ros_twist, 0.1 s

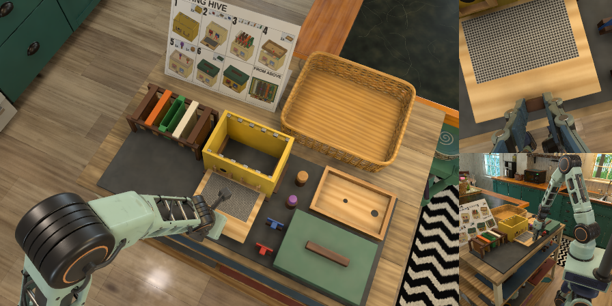R 381 -227 67, 19 -6 -98, -27 -96 1, 25. Base. Camera 123 -326 1131, 41 8 -91, 18 -98 0

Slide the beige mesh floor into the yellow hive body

twist: {linear: {x: 0.068, y: -0.019, z: -0.003}, angular: {x: 0.00, y: 0.00, z: 0.00}}
gripper: {position: 0.001}
cmd_vel: {linear: {x: 0.000, y: 0.000}, angular: {z: 0.00}}
